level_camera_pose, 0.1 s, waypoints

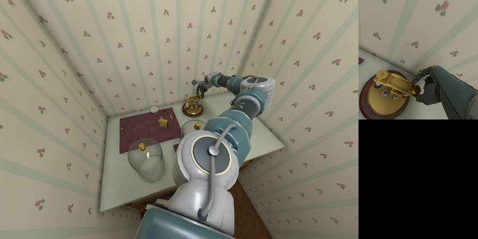R 158 562 726, -1 100 -1, -14 1 99, 7, tips 1 32 125, 30 64 126, 7 45 69, -10 41 63, -21 40 56. Base. Head -73 49. Camera 698, 0 75 66, 100 0 0
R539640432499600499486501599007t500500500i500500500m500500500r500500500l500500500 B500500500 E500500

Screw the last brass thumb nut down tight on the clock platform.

R540641432499600499486501599000t504508499i498492498m500500499l500500499 B500500499
